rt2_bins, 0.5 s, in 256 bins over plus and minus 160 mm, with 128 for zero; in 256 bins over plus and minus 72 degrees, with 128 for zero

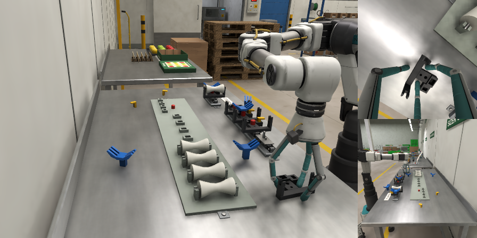R 587 135 14, 0 1 -100, -26 -97 -1, 50, tips 0 -31 200, 27 16 199, -27 16 199. Base. Camera 1168 483 438, -51 -78 -37, -84 55 2

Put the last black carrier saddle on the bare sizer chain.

0 128 128 128 128 128 128 212 128 138 128 120 123 128 136 123 128 128 128 128
